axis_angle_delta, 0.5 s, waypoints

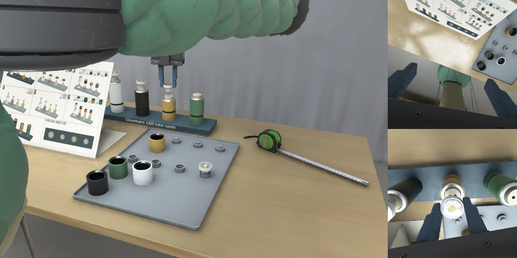R 946 -129 159, 0 0 -100, 0 -100 0, 34. L 617 174 482, 0 0 -100, 0 -100 0, 110. Camera -150 -400 511, 89 14 -43, 16 -99 1

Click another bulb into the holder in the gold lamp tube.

right position: 0.1 0.1 -1.5; rotation: -0.24 0.36 -0.90 0.1; gripper: 2.4
left position: 0.1 0.1 -0.1; rotation: -0.63 0.73 -0.28 0.1
